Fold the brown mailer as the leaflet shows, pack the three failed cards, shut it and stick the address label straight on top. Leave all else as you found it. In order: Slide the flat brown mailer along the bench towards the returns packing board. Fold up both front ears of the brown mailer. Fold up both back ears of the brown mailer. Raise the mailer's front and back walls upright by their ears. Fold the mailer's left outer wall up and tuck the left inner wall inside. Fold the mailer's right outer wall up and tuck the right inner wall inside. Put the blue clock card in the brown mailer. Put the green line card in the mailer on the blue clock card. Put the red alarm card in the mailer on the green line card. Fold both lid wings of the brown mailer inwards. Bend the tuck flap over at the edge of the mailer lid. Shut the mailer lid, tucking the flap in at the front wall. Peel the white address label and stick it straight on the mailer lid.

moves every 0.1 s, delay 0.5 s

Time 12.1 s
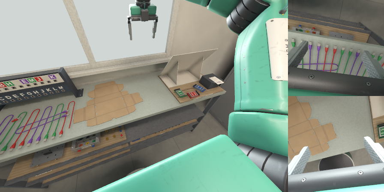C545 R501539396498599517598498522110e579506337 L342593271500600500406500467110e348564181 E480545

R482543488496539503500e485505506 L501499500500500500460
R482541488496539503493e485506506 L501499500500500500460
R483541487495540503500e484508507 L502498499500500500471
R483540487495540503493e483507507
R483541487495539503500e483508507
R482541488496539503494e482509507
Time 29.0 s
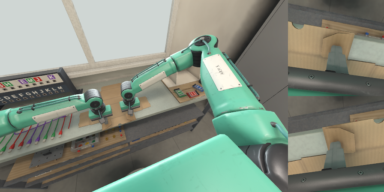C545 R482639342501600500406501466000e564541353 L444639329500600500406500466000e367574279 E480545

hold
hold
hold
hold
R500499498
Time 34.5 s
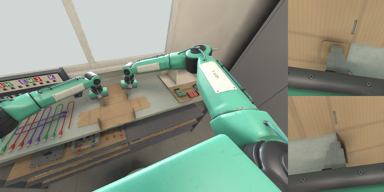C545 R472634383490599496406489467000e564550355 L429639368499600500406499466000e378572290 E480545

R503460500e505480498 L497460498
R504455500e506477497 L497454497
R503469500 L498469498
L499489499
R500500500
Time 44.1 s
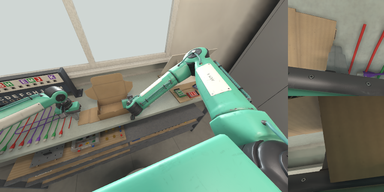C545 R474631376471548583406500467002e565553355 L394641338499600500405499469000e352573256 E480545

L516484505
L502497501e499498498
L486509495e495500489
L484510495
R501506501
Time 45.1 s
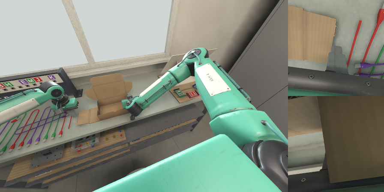C545 R474631376471548583406500467002e564554355 L393633338500600500405500469000e351570255 E480545

L513499504507500480500
L519489507510500476500
L524490509512499475500
L527492511513498476500
L527495511514497476532e498515483
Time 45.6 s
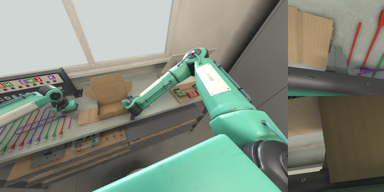C545 R474631376471548583406500467002e564554355 L392639337505600501405505469000e350573252 E480545

L516494508514496476500
L504487504513495478540
L504485504512495480526
L511488507511494483500
L524496512509494489500
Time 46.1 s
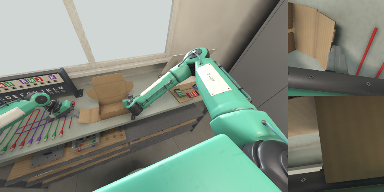C545 R475631377472549583405500468002e565554356 L400636340542589518416546472000e348579242 E480545

L533501514507494496497
L530498512505494501500
L519491509504493504491
L512486509504491510500e496480508
L514485510503490516496
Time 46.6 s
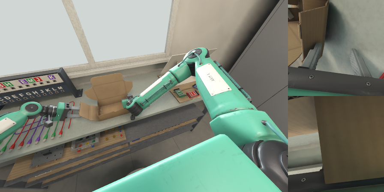C545 R474631376471548582406499467002e565553355 L406631343568561539441578480058e347586231 E480545

L518486511503490522500e500471527
L520490511503491525500e506480535
L520495512503491527500
L520499513503492528500
L515505512504493529500
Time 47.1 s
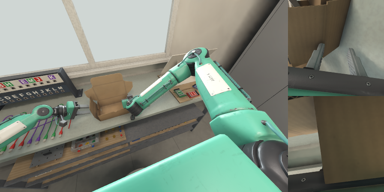C545 R474631376471548582406500467002e565553355 L417628349561559553441579481046e347585235 E480545

L507509509504494530497
L500512505503496529500e520502537
L498513503501497526490e518500532
L496514501499499521500
L497514500497500515496
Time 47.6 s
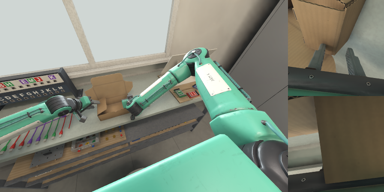C545 R475631376471548583406500467002e565553356 L426624354521573565417548473042e351577252 E480545

L496514499497499508500
L496513499498499503495
L495510498
L495507497498500500490
L493501497
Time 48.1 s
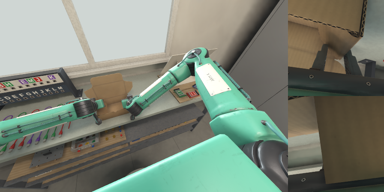C545 R474631376471548583406500467002e564553355 L427628357483570569405507469033e360578269 E480545

L491499497499500500490
L492499497499500501490
L494500498499499502492
L496500499499499502493
L497501499499500502494
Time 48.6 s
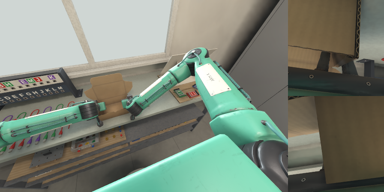C545 R474631376471548582406500467002e564553355 L426632357478570568405501469021e361579270 E480545

L498502499499500501495
L498503498500500501495
L498507498502501502495
L498512498505501502500e500507497
L499517498506501502500
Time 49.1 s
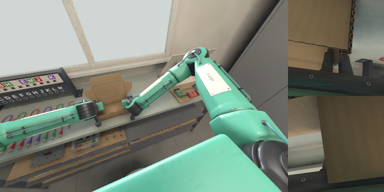C545 R474631376470549582406499466002e564553355 L425632356478570568405501468010e360579269 E480545

L499523497505501502500
L499526497503502501500
L499526496
L499523497500502500500
L499522497501502500500
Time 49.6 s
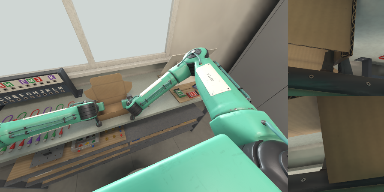C545 R474631376470549582406499466002e564554356 L424632357476568570405500467009e360579270 E480545

hold
hold
R502506502500501499522
hold
hold
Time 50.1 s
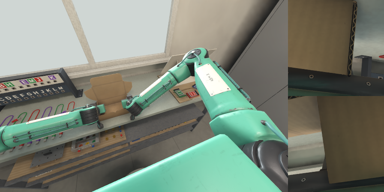C545 R473631377470549582406499466002e564554356 L424634358475563574405500467009e360582270 E480545

hold
R502503500501501500500 L499521497
R505496493495501498500 L500516497499502500500
R508488485488501495500 L501510498498501500500
R512482483484501494500 L501509498
R517482484481501493496e521470494 L501509498498501499500
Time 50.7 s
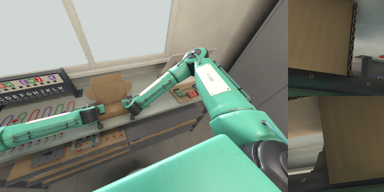C545 R473632377471550582406500466024e563554356 L424634357475563574405500467009e360582269 E480545

R525486490479501492500
R531491496478501492491
R536497504476500492500
R539502509476500492489
R541506513476500491500e531496491
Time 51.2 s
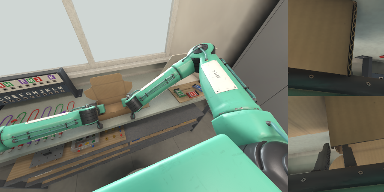C545 R477628371475564573405500468024e569547354 L424633357475563574405500468009e361582269 E480545

R540509513477500491500e525501493
R537514514478500492500e518508496
R534518513479500493500e510515500
R526518511483500494500e504515502
R516513507489500496500e499511503
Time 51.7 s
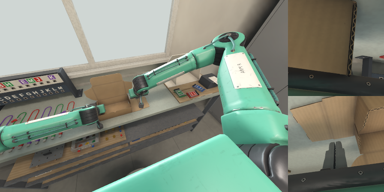C545 R493624370486590541405500468000e586537349 L424634357475563573405500468009e360582269 E480545

R508507503495500498500
hold
hold
hold
hold
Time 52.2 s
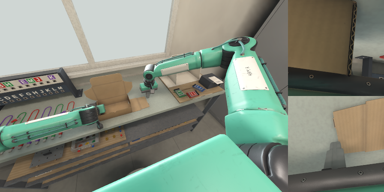C545 R511631376498600504405500468000e595541347 L424633356475563573405500468009e360582268 E480545

hold
R499500500
hold
R499500500
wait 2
R501511498
R502521496
R501522496
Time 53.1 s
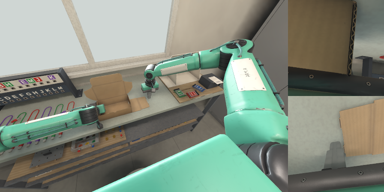C545 R513634377500600500405500468000e595543348 L424634356476564573405500468009e360582268 E480545

R498514497
R493507496
R488502495
R488500495
R493497497 L501508498
R493492497e496493500
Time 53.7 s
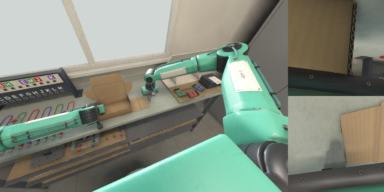C545 R513641376500600500405500468000e594546348 L424634356476564573405500468009e360582268 E480545

R492486497e495492500
R490481496
R488479495
R485480494
R485483494
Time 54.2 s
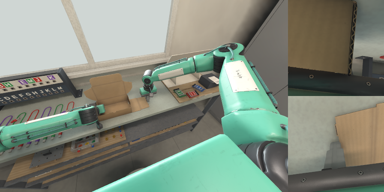C545 R511641375501600500405501469000e591547349 L424634356475564573405500468009e360582268 E480545

R499496499
R516509505
R518510505
R508503502500500500500
hold
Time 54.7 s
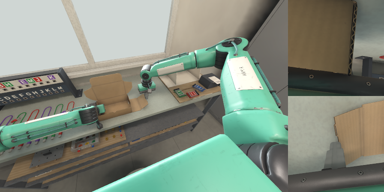C545 R507631374501600500405501469000e590542349 L424634356475564573405500468009e360582268 E480545

hold
hold
hold
R501499500
hold
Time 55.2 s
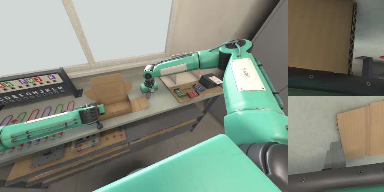C545 R512633375500600500405500468000e594543348 L424633356476564573405500469009e360581268 E480545

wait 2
R503514499499501503500e504507500
R504526498498501507500e508517500
R498518496495501514500e518519496
R487500494493500521500
R480490494494500525500
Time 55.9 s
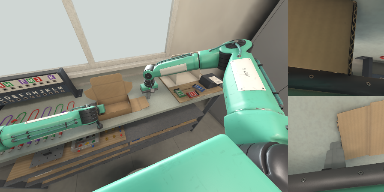C545 R512633376500600500405500468000e594543348 L424634356476564573405500469009e360581268 E480545

R477489493495501527500
R473491493496502528500
R473495492496503528532
R484494497496504527500
R495488501497505525540
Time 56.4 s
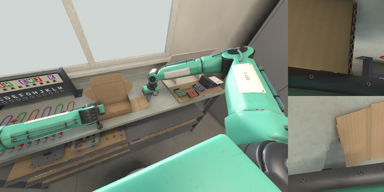C545 R511639374482598494407481470000e601550346 L424633356476564573405500469009e360581268 E480545

R491486500498505524529e518523486
R485488499499506521500
R474496495501506514500
R465502491503506507500
R468498492504507502497
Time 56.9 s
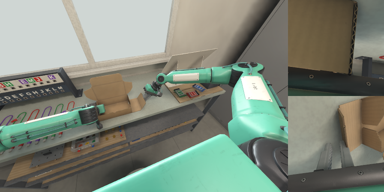C545 R502635372439579488425438476029e615563339 L424634356476564573405500468009e360581268 E480545

R479491496505507500488
R488489499506506497500
R491492500507506495500e482460512
R491492500507505494500e478458512
R492493499506505493496e478464510
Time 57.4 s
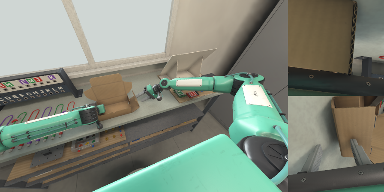C545 R492631371418556496445418482058e618572336 L424634356475564572405499468009e360582269 E480545

R490493498508505490500e483484508
R486495497510506488500e483507509
R483495499513507486500e478514512
R481497500516508483500e466508516
R479500499519508481500e452500519
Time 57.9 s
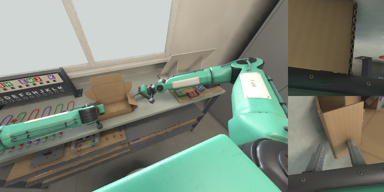C545 R485626371421560511439423480046e610556342 L424633356475564572405499468009e360581269 E480545

R483504501520507479500e444495518
R490506503521506479497e445490515
R497510504520504479500e449492511
R500513504518502480492e451494507
R502514503512501483500
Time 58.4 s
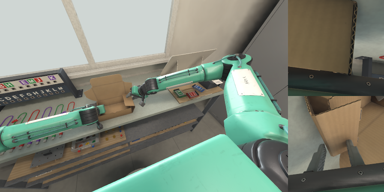C545 R477624370438571533421444474042e599555347 L424634356475564573405499468009e360582269 E480545

R502515502507501486496
R504513502503500491500
R504512501500500496495
R505509501
R506506502499500500490
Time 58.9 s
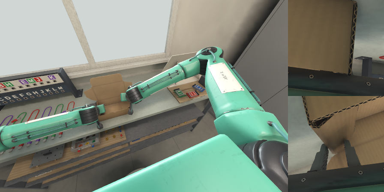C545 R473627371469571563406486469032e573551354 L424634356475564573405500468009e360581269 E480545

R507501502500500500500
R509499503500500499490
R508498503500500498490
R506499503500501498491
R504500502501501498492
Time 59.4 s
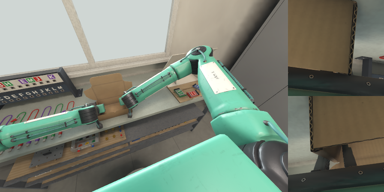C545 R473632372478571567405500469024e566551355 L425633356476564573405500468009e360581269 E480545

R502501501501500498494
R501502501501500498495
R502503501501500499495
R502507501503500500495e497504501
R502511500505500501500e494509501
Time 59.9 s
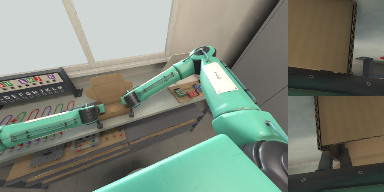C545 R475631372477571567405498469012e569551355 L425633356476564573405500469009e360581269 E480545

R502517500506500502500e496513502
R502522499505500502500
R502525499504500501500
R502525498502500501500
R502521499501500501500
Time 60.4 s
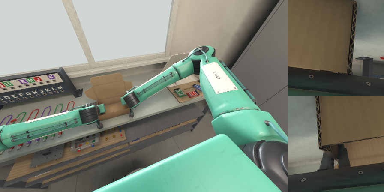C545 R476632372478570568405500470009e568551355 L425633357476564573405500469009e360581269 E480545

hold
R502520499502500500500
hold
hold
R502520499502500500515 L498508499500500500515
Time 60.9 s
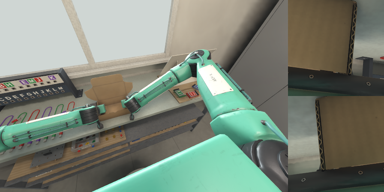C545 R475635373476564573405500469010e566556356 L425634357476564573405500469009e360582270 E480545

hold
hold
L498506499
R502514500 L498505499
R503504498504500501500 L500499497
R503492495502500500500e502494500 L501491494500501500500
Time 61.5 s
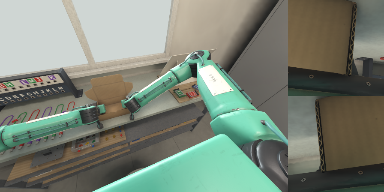C545 R475635373476564573405500469021e567556356 L425634357476565572405500469024e360582270 E480545

R505476488500500499500e503484498 L504477487497501499500
R508462481497501499509e509474496 L506465479494501498500e494477497
R515461480491502498500e518471494 L505460473490501497500e493472495
R522468485485505497526 L499462473487500496506e492471492
R532479495478509496500 L490467475484499495500
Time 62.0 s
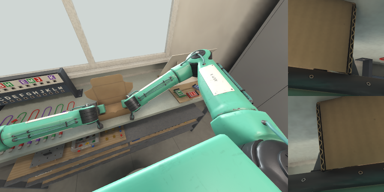C545 R476635371477568570405499469024e568555355 L425634356476566571405500469024e361581269 E480545

R539488503472512496533 L483471476482500494506
R544493508469514496500 L479474478481500494500
R545494509469515496530 L479476480482500494500
R548495510472515496500 L483480484486500495500
R550496512476515497500e534506488 L489486488491500497500
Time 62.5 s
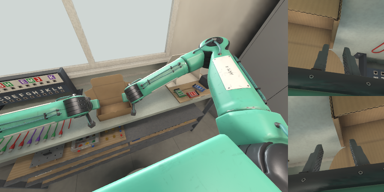C545 R483619363483580558403499474060e575542352 L426616344481578560405500470030e357570266 E480545

R554497516483515498500e537506485 L495494493495500499500
R559499520491515499500e539507482
R563501522496515500500e540508479
R564501523499515500500
R564501524500515499500
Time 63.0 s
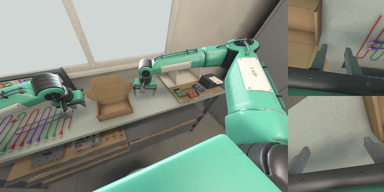C545 R507616368498599512400498501110e596541346 L416604334489593536405500470035e351560256 E480545

R563502524501515499500
R563502524501516499500e529508477
R563501524500516499500e524506479
R564501524500515499500e520505481
R564502523500515499500
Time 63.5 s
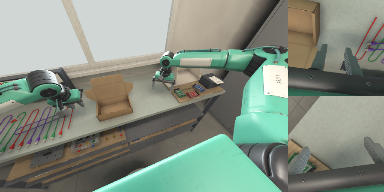C545 R538615379499600499404500528110e617545335 L415603333489594533405500470035e351559255 E480545

R564501524501515500500
R564501524501515500500 L500499499
R562502523501514499500e506502493
R560504521500513499500
R555506519500512499500
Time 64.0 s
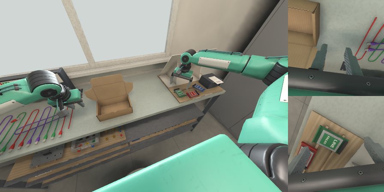C545 R572616391500600499416500554110e632549323 L415603333489594533405500470035e350559255 E480545

R549508516500510499500
R536507512501506499500
R523505507501504499500
R510502503
hold
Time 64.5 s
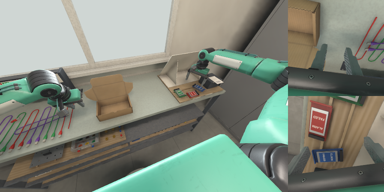C545 R605618403499600499432500573110e638552317 L415603333489594533405500470035e350559255 E480545

hold
hold
hold
hold
R499498498 L499500498
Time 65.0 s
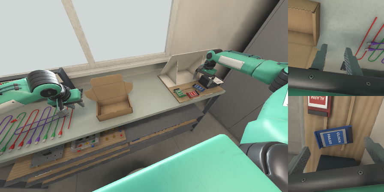C545 R619622408500600499439500579110e638554317 L415603333489594533405500470035e350559255 E480545

L498500498
R498498498
hold
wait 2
R504514497
R507528496500500501500
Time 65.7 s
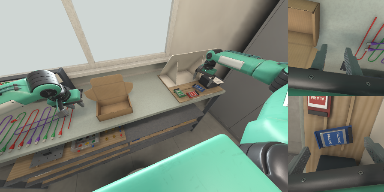C545 R619621408500600500439501579110e638554317 L415603333489594533405500470035e350559255 E480545

R506531497e497505504
R502525498
R500517498501501500500
R500512498
R500505499
R500501499
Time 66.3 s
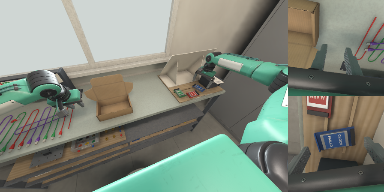C545 R620627407500600499439500579110e638556317 L415603333489594533405500470035e350559255 E480545

hold
R500498499500500500494
R499498499
R499498499500500500494
hold
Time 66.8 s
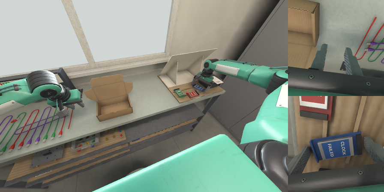C545 R620637407499600500440500580110e637558318 L415604333489594533405500470035e350559255 E480545

R500499499500500500494
hold
R500499498500500499494
hold
hold
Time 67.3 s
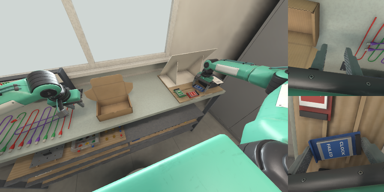C545 R620637407499600500440500580098e637558318 L415604333489594533405500470035e350559255 E480545

R499499499
hold
hold
R494483497500499500500
R487467495500498500500
